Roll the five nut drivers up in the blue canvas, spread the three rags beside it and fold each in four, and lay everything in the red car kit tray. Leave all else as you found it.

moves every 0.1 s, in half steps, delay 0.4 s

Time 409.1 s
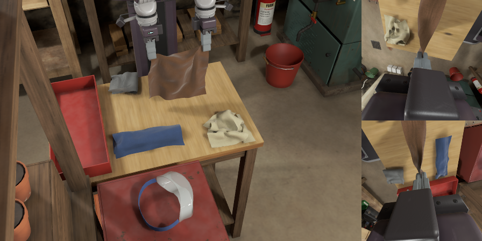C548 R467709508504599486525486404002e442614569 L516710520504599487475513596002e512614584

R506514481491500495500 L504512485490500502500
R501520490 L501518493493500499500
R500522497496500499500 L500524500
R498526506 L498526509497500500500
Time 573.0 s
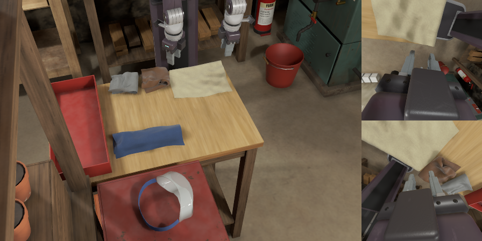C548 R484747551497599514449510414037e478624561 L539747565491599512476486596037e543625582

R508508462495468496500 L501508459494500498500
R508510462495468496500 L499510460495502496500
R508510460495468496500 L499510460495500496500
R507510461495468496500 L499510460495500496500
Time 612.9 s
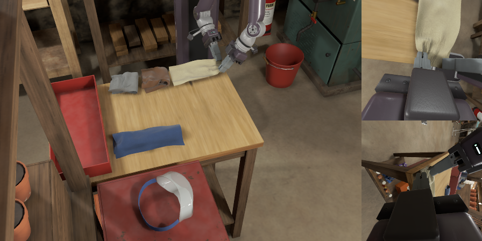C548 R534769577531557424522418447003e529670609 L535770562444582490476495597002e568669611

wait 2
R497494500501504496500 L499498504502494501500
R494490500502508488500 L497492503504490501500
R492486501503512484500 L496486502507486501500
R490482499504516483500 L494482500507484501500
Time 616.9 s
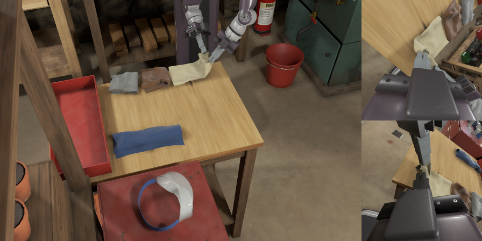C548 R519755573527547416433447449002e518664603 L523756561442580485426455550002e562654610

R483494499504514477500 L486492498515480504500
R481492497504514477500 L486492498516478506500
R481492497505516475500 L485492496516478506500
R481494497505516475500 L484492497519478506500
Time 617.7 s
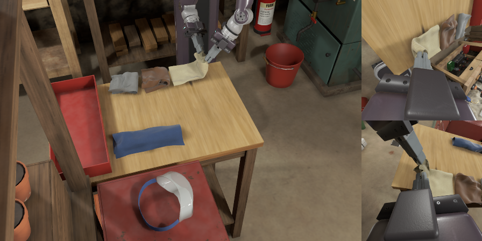C548 R513753572525545414414470459002e512663601 L518753559441579485420444522002e559653609

R481496497505514475500 L484496497516478506500
R483498499507514477500 L485498496516480506500
R483500499505514478500e483506486 L485500496516480503500
R483502499505514478500 L485500496516480503500
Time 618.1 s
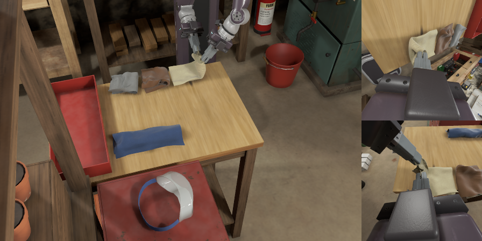C548 R509752570523544413406489469002e507663598 L515752558440579485420440500002e557652608

R483502499507514477500 L483500496515478504500
R484502497505514475500 L483502496513478503500
R481504497505516475500 L483502496514480502500
R481506497507514477500 L484504497516480503500
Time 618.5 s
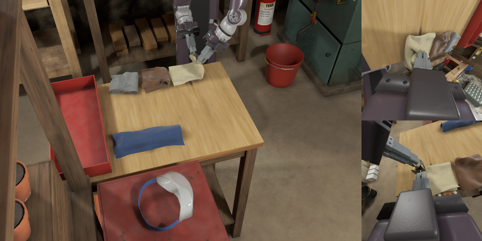C548 R505752569522544413402506479002e502664596 L511752557440579485424439480002e555653607

R483506499507514477500 L484504494516478503500
R484504497505514478500 L484504494514480502500
R483506499505514478500 L484504497514480502500
R484506497505514478500 L484504497514480502500
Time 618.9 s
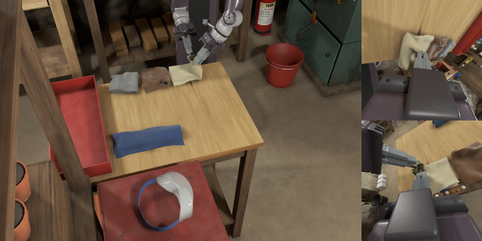C548 R501753568520544412404524490002e497665594 L507753556441579485429440462002e552654607

R484506497505512478500 L484504494513480503500
R486506498506512481500 L484506497513480503500
R486506498506512481500 L484504497514480502500
R486506498506510481500 L485504496514480502500
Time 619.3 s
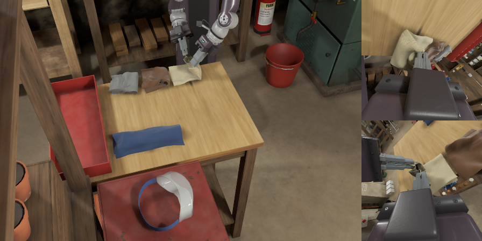C548 R497755567519545412409541501002e492666592 L504755554442580486438445444002e549656606

R486508498506510481500 L485506496514480502500
R486510498506510481500 L484508494514478502500
R486510498506510481500 L484510494513478500500
R486512498506510481500 L483510496513478500500
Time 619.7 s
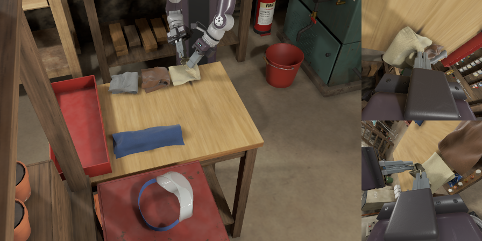C548 R493757566518545413416554511002e487667592 L500756553443581486448451430002e547658605

R486512498506510481500 L483510496512478502500
R486510498504510483500 L485510496512478502500
R487510500504510485500 L485510496510480501500
R489510501506508487500 L488508495510482501500
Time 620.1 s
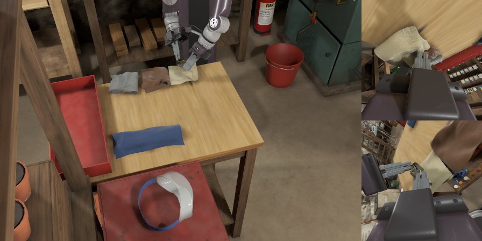C548 R490759565518546413426564519002e481669591 L496758551445582486460459418002e544661605

R492508501505506488500 L490506497507484501500
R494506500502504491500 L491504498506488500500
R496504502502504494500 L494502500504492501500
L499500502502494501500
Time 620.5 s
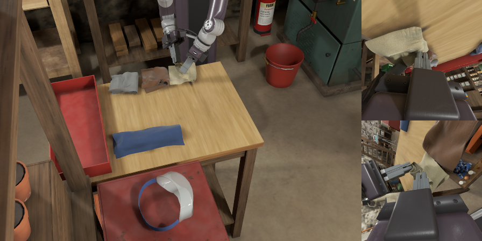C548 R486762565517547414437573527002e476671591 L492761550447583485474467409002e541665605

L502498501
hold
hold
R496504502502504494500 L497504500504492501500
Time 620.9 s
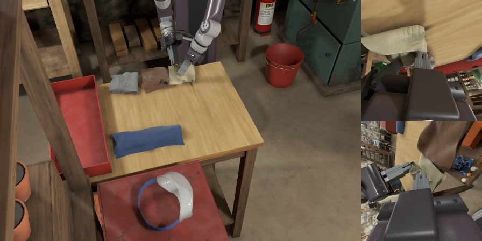C548 R485764564518548414443576531002e473672591 L490762549448584484482472406002e540667605

R490510499503508487500 L490508499507484501500
R486514498504510483500 L486512498510478501500
R486514498506510481500 L483512496513474500500
R487512500507510482500 L486514498510476501500
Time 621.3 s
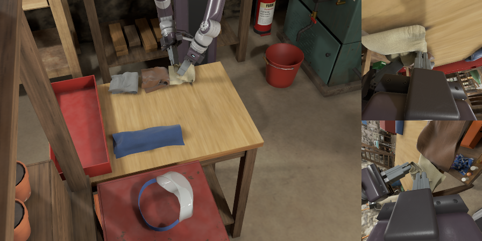C548 R484764564517548414444576532002e473672591 L490763549448584484484472405002e540667605

R491510498504508485500 L490508499507480501500
L496504499
R500500503
hold
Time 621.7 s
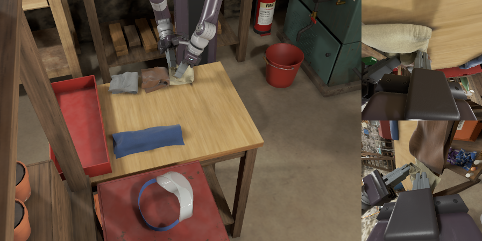C548 R481767563517549415456581538002e469674591 L487766548451585483500481402002e538671606

hold
L500498503500498500510
L497498503500498500515
L495500503
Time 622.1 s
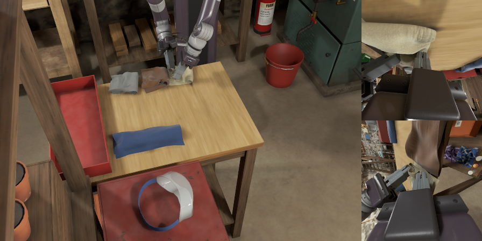C548 R480768563517549415461583540002e467675591 L486767548451586482506483402002e536674607

hold
L500500497494500498500
L499500489487500494500
L501502483484500491500
L505500478482500490503
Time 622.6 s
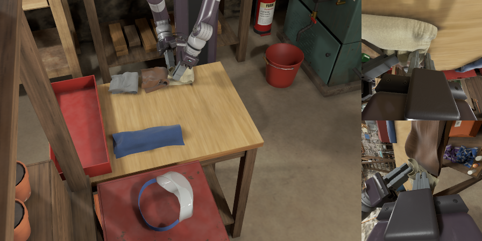C548 R480768563518550415461583540002e466675591 L485767548452586482507483402017e536674607

L508498475481498489500
L508498475482498490500
L508496475485498493500
L509490477490500494500
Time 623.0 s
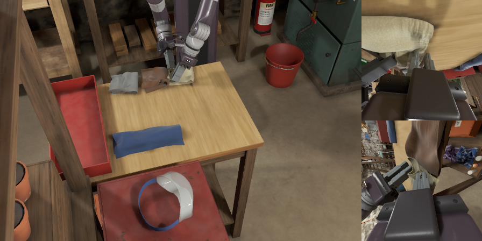C548 R480768563518550415461583540002e466675591 L484768545455586475506476403017e535675608

L516474484494502492500
L521456491496504492500
L522446495496506492500
L521448500498506493500
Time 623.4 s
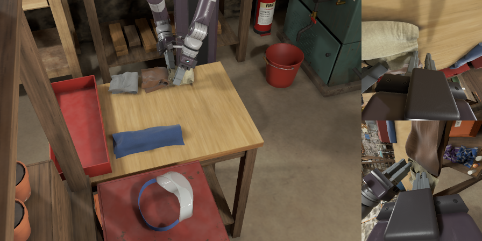C548 R480768563518550415461583540002e466675591 L486768539461585465505463407020e533676608

L514464502498504496500
hold
hold
hold
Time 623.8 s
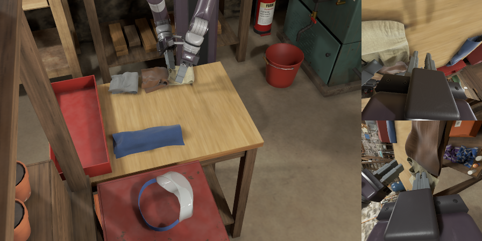C548 R480768563518550415461583540002e466675591 L489760536465586462500460408020e534668607

R500496503504504495510
R499494504506506492515
R498496506509506489500
R496498507512508489500
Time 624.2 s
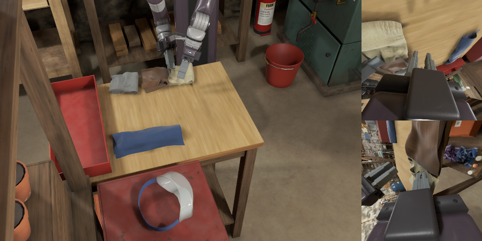C548 R480768563518550415461583540002e466675591 L491756536466586462498459409020e535663607

R494496513515506492500
R493494520518504494500
R492492528521504497500
R492492535524504497500
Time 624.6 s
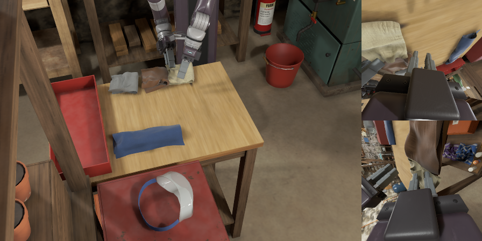C548 R480768563517552417467583545017e466673591 L491756536466586462498459409020e535663607

R491494539524502499500
R492494540521502500500
R492492540521502500500
R493488536517500501500
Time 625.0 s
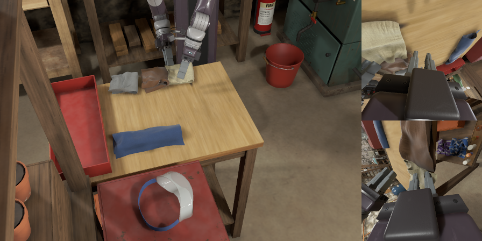C548 R478767567517562423473578557017e464666590 L491756536466586462498459409020e535663607

R497476531510498503500
R501464527506496505500
R503460521505494507500
R504464514502492507500
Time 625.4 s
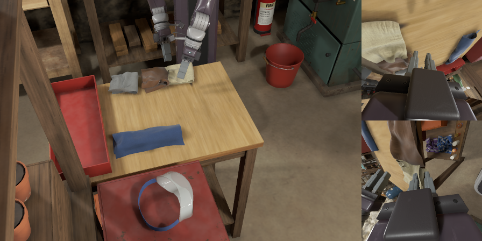C548 R476766575516574435475567570017e461659591 L491756536466586463498459409020e535663607

R504476508
hold
hold
hold
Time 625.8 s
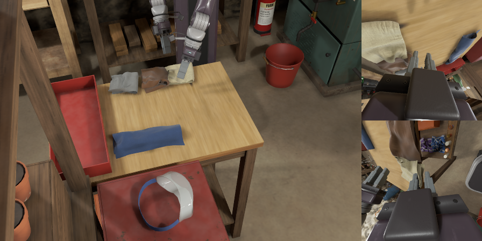C548 R476760581515578440470562573017e460650592 L491756536466586462498459409020e535663607

R502498501
hold
R503498500
hold
hold
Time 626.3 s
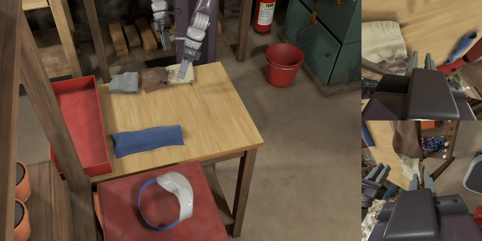C548 R476757582515579440468561572017e461647593 L491756536466586462498459409020e535663607

hold
R507512504494500498511 L503500503503498500495
R513528503488502495521 L505506504503498500492
R517538499485506493500 L508512506506496500500
R520544498482506490511 L509514505507496501496
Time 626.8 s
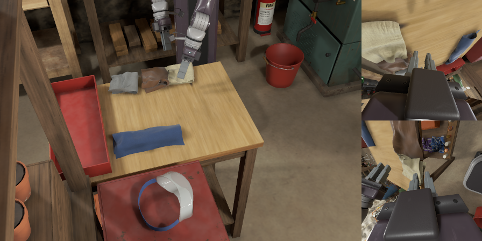C548 R476757581515579440468561572017e461647593 L491756536466586462498459409020e535663607

R521544497478506489500 L509516505507494501500
R522540495478506489510 L509520508507494498500
R524530494478504489500 L508520509507494498500
R522520490478504489500 L508522512508494499500
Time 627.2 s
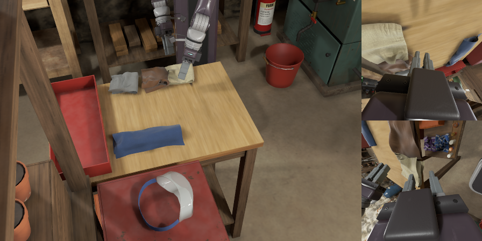C548 R479764581517573433472568568049e462657592 L492758537467588465500463407007e535665607

R522510474478504489500 L508524512508494499500
R523502457478504489504 L507528516507494498503
R524498450479502490500 L507526519506494500503
R522496456482502493500 L506520518506496500497
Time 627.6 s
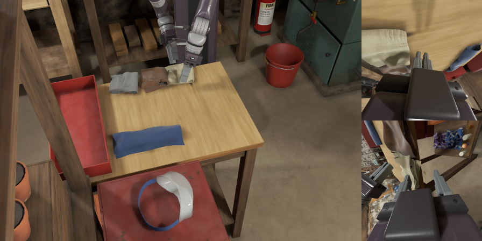C548 R483772579520559422481580556059e465675593 L493763537469590468504468405007e535670607

R513496475 L504510511
L502502504
R502498501
hold
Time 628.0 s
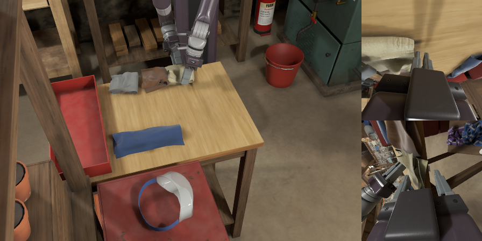C548 R488773570522545413489589543063e473683594 L495769540471591472508473404004e535675607

hold
hold
R502498501498500499500
L502496504
hold
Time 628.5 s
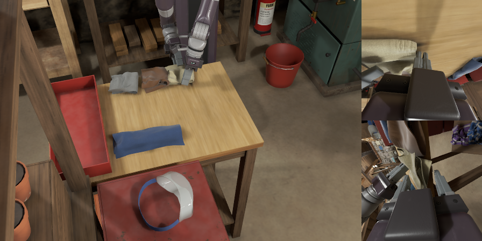C548 R489773567522543412490590541063e476684594 L495770541471592473508474404004e535676607

hold
L503498503
hold
hold
R502494501500500500494
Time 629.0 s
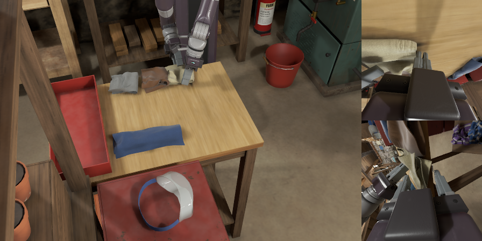C548 R489773567522542412490591541063e475685594 L495770541471592473508474404004e535675607

R500492500
R500488500499500502494
R502486501
R502486501500500500492
R502484501
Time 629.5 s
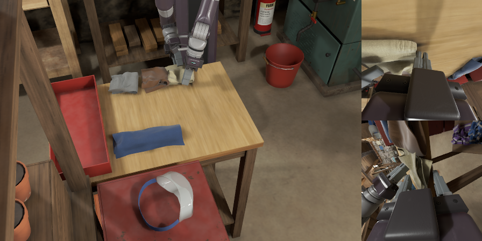C548 R489772567523542412490591541057e475684594 L495770541471592473508474404004e536676607

R502484504500500500492
R502486504
R502488501500500500497
R501488498500500500494
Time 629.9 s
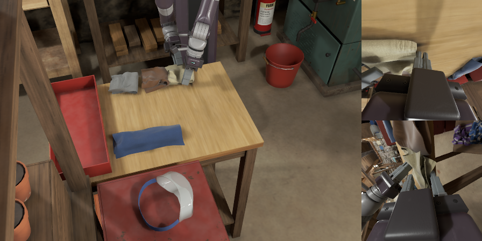C548 R489770567522542412490591541043e475682593 L495770541471592473508474404004e536676607

R503490497
R504492495
R502496494
R502498494
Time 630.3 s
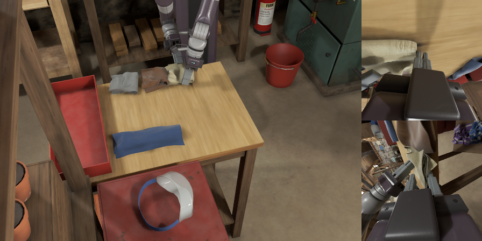C548 R489767567522542412490591541029e475680593 L495770541471592473508474404004e536676607

R504498493
R505498491
R504498493
R501498496
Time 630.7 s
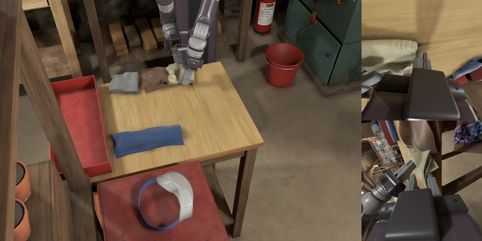C548 R490766566522542412490591541029e476678592 L495770541471592473508474404004e536676607

R501498498
hold
hold
R502500504500500500491
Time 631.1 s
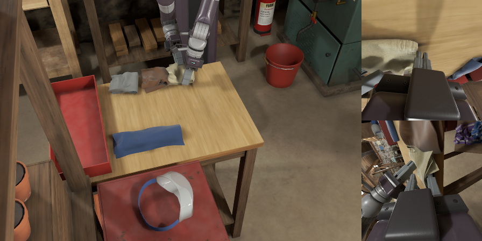C548 R490766564522542412490591541029e477678592 L495770541471592473508474404004e536676607

R502504504
R500506506500500500494
R500506506
R499506507499500502495
R500506506
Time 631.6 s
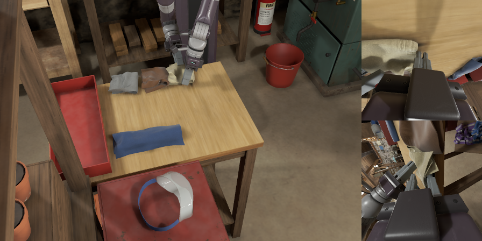C548 R490766564522542412490591541020e477678592 L495770541471592473508474404004e536675607

R500504506500500500497
R500502503
R500500503
hold
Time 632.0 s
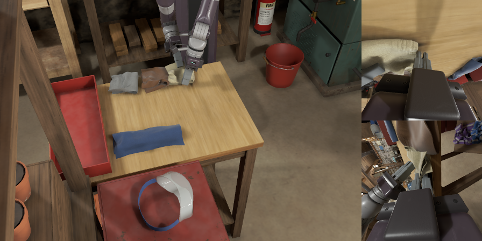C548 R490768564522542412490591541008e477680592 L495770541471592473508474404004e536675607

R500498503500500500497
hold
R502498501
hold
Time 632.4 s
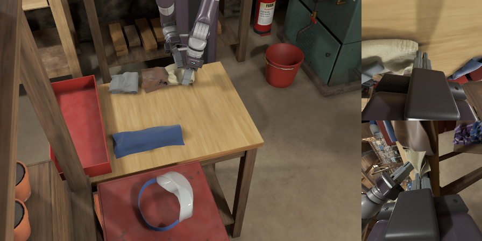C548 R490769565522542412490591541006e477681592 L495770541471592473508474404004e536676607

L502496501500500500504
R504494501 L507490495498502499500
R506488500 L512482489496504499500
R506482500497500500500 L516474484494506498500
R508478499 L520470483493508496503
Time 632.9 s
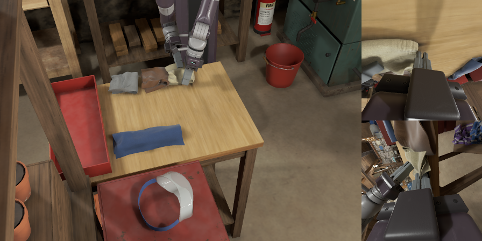C548 R490769565522542412490591541006e476681592 L495770541471592473508474404004e536676607

R508476499 L522466487493510496500
R507476498497500500500 L524466494494512495504
R504476498 L526468501495514493500
R504476498497500497500 L528468508498516493503
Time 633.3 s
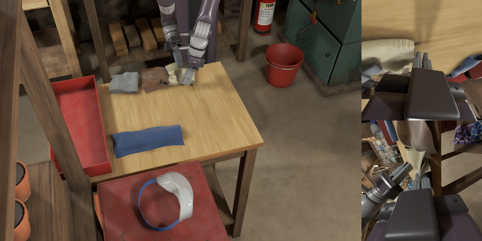C548 R490767564522542412490591541006e478679592 L497767539472592471505472404007e537673606

R503476497496500499500 L534464513498520490500
R504476498 L541462516499522489503
R505474497496500499500 L547462519499526486500
R504474498496500499500 L549464520499528486504
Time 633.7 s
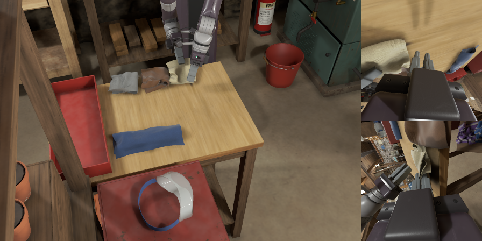C548 R492763564522541411490591539006e480675592 L502760536473591470495467406013e539665605

R503472497496500499500 L552464523500530484500
R503474497496500499500 L553464524502532486503
R503474497496500499500 L556466524502532486500
R503474497496500499500 L556468524502532486503
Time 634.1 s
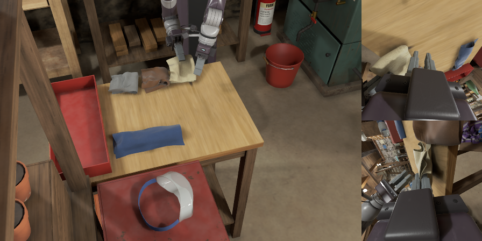C548 R492758563523539411491592537006e480671591 L510753539475593472477467409019e542654604

R503474497 L555474525502532486500
R503476497496500499500 L552478525500530487500
R503476497 L550480524501528490500
R501478498497500500500 L549482526501528490504
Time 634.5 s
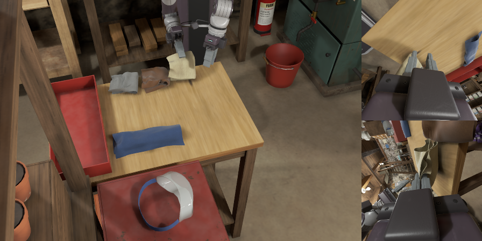C548 R493753562523536410491593535006e480667591 L521746544479595477453470417026e547643605

R501476496496500499500 L552484531501530490500
R501476496496500499500 L553484534501530490500
R501476496496500499500 L556484536501530490500
R501476496 L555486541501532490504
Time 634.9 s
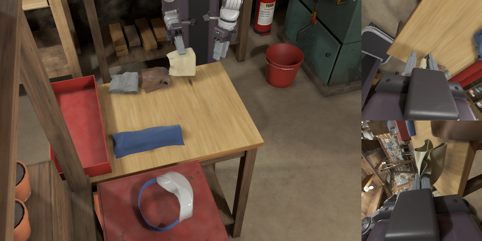C548 R493748561523534409492594533006e480664591 L531741548483597482434475430029e552636606

R501474496496500499500 L555486541501532490500
R500476497 L556486542501532490500
R500476497496500499500 L555488544501532490500
R501476496 L553490545502530491504
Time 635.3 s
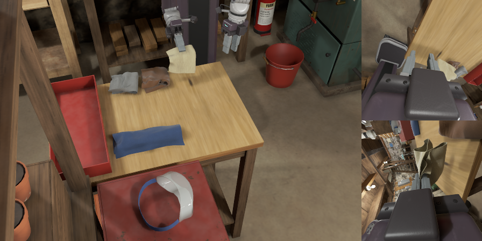C548 R493743560523532408492595531006e480660591 L543738555486598485418480446033e558629609

R500478494496500499500 L552488544502528491500
R500478494e498486493 L550488543502528491500e515488510
R500480497497500500500 L546490542504528493500
R500480497497500500500 L545492540502526494504
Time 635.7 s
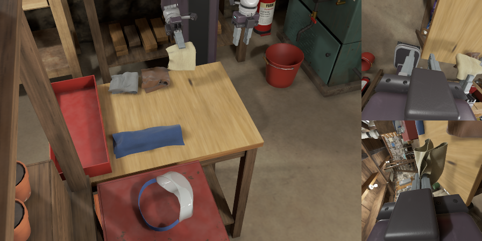C548 R493738558524530407493595529006e480656592 L554735564490599488406486468037e564622612

R498482496496500499500 L541492535501522496500
R500484497 L535492533501520496500
R498486499 L530494530502518494500
R498488499 L526494525501514496504
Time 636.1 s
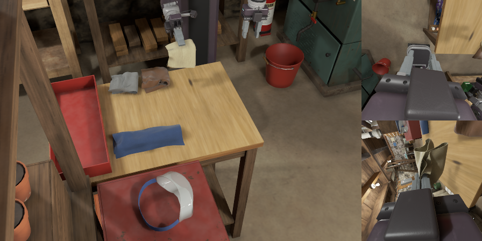C548 R493734557524528407493596527006e479653591 L564733573493599491401492488041e569618615

R500490500497500500500 L520496520500510497500
R500492500 L516498516501508498500
hold
hold
